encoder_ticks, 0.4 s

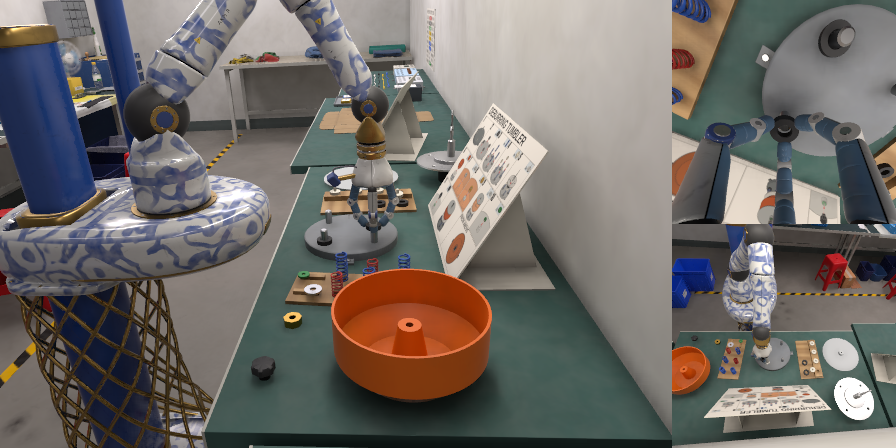R joints -36 37 -21 119 26 28 -94, 439 122 67, 0 -1 -100, 0 100 -1, 28, tips 0 -21 146, 20 11 145, -19 11 146. Torso joints 580. Base. Camera 454 -873 506, -9 91 -40, 100 7 -6
1644,2472,1812,3400,2341,2368,978,28,0,-21,146,20,11,145,-19,11,146,580,0,0,2048

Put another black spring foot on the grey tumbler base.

1669,2509,1844,3397,2357,2329,963,13,0,-14,143,13,6,142,-10,6,142,580,0,0,2048
